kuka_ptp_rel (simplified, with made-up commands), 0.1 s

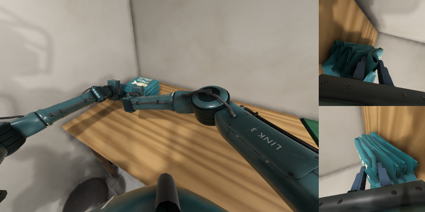R joints 89 -18 -114 54 28 -68 13, 653 132 868, 94 -5 -34, -34 1 -94, 28. L joints 65 49 -71 82 30 -24 -42, 707 263 869, 91 -22 -34, 33 -8 94, 28. Torso joints 270. Base. Head 3 39. Camera 115 4 1209, 78 4 -63, 5 -100 0

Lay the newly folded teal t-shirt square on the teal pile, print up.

R: PTP_REL {A1 0.16, A2 0.24, A3 0.11, A4 1.27, A5 -0.14, A6 -0.90, A7 0.43}
R: GRIP(27.9)
L: PTP_REL {A1 -0.55, A2 0.72, A3 0.39, A4 1.16, A5 -0.54, A6 -0.30, A7 0.49}
